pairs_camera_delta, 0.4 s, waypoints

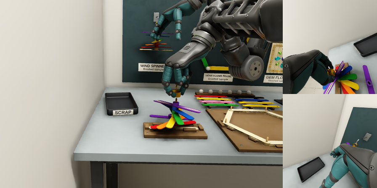R 87 -212 771, -31 95 2, -69 -25 68, 96, tips 15 -12 123, 21 106 124, 4 106 125, -13 107 122. L 100 -8 594, -3 95 31, 90 -11 43, 17, tips 15 -31 124, 24 -64 125, 6 -64 125, -10 -43 56. Camera 300, 3 -95 -31

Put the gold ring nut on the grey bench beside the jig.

R: position x=+0 y=+0 z=+0 | L: position x=-54 y=+12 z=-5 grip=-15 thumb thumb_x=+0 thumb_y=-14 thumb_z=-4 index index_x=-2 index_y=+8 index_z=-2 middle middle_x=+0 middle_y=+7 middle_z=-3 ring ring_x=+0 ring_y=+0 ring_z=+0
